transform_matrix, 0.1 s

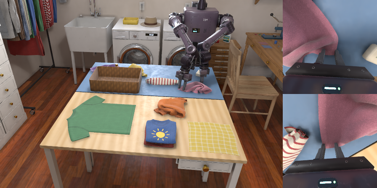R 699 -163 16, 11 -9 -99, 63 77 0, 30. L 593 -5 17, 0 1 -100, -100 8 0, 31. Base. Camera 2231 -319 870, -85 -8 -51, -9 100 0
right matrix: -0.767 0.633 0.109 0.699 0.627 0.774 -0.085 -0.163 -0.138 0.003 -0.990 0.016; gripper: 0.030
left matrix: -0.085 -0.996 0.001 0.593 -0.996 0.085 0.006 -0.005 -0.006 0.000 -1.000 0.017; gripper: 0.031
base: 0.000 0.000 0.000

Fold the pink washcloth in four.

right matrix: -0.766 0.633 0.107 0.698 0.628 0.774 -0.086 -0.164 -0.137 0.002 -0.991 0.015
left matrix: -0.085 -0.996 0.000 0.593 -0.996 0.085 0.006 -0.005 -0.006 0.000 -1.000 0.012
